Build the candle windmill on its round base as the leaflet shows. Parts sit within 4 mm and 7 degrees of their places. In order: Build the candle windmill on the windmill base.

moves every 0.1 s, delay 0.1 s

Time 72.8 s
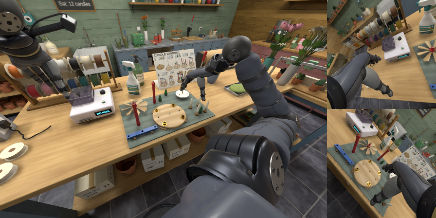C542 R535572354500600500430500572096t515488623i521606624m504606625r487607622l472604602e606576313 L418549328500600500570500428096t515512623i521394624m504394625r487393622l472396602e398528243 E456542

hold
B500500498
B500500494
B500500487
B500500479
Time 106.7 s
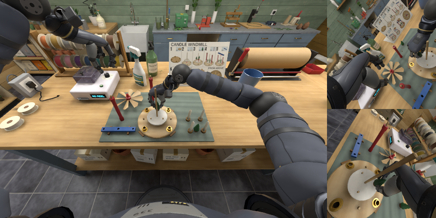C549 R493606348500600499406500535018t515528625i524561626m507563625r490541561l478540555e589568311 L445554351500600500454500411037t515480625i524427625m506427625r490460566l479461560e381546283 E497549

R500502499
R500504500
R500506500
R500506500
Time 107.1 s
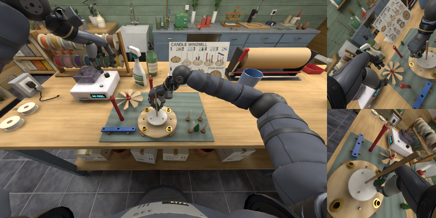C549 R493607348499600499406500535018t515528625i524561626m507563625r490541561l478540555e589569311 L445554351500600500454500411037t515480625i524427625m506427625r490460566l479461560e381546283 E497549

R500504500
R500502500
hold
hold
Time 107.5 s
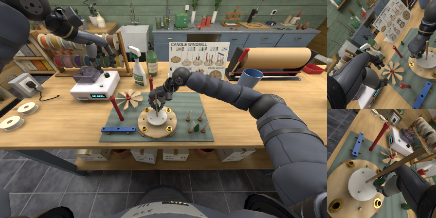C549 R493609348499600499406500535018t515528625i524561626m507563625r490541561l478540555e589570311 L445554351500600500454500411037t515480625i524427625m506427625r490460566l479461560e381546283 E497549

hold
Rt501502500i500499500m500499500
Rt500499500i500499500m500499500
Rt500498500i500502500m500502500
R501498500t500497500i500503500m500503500
R501489500t500497500i500505500m500505500e502491501
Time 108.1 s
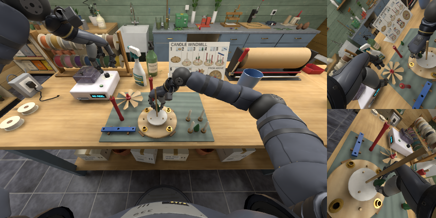C549 R493609348499600499406500535020t515527625i524561626m507563625r490541561l478540555e589570311 L445554351500600500454500411037t515480625i524427625m506427625r490460566l479461560e381546283 E497549

R500478500t500492500i500511500m500509500r500500501l500500501
R500472500t500495500r500500502l500500502
R502473499
R510479499500501500500r500500502l500500502
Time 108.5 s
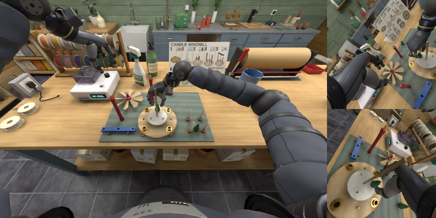C549 R493601348499600499406500535035t515521625i524571626m507571625r490541562l478540556e589566312 L445554351500600500454500411037t515480625i524427625m506427625r490460566l479461560e381546283 E497549

R521485498500502500500r500500502
R535490496500504500500r500500502
R545492492500505500500l501500501
R549496486500508500500r500499501
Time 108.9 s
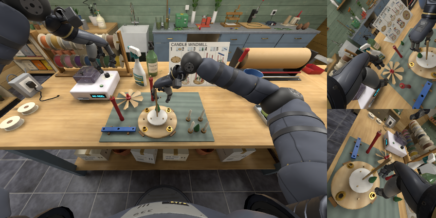C549 R502594347499600499407500538038t515520625i524574626m507573625r490541565l478540558e597563308 L445555351501600500454500411037t515480625i524427625m506427625r490460566l479461560e382546283 E497549

R548500482500512500500r500499501l501499501e544494468
R544504478500514500500e541495465
R542509475500515499500
R540514473500515499500
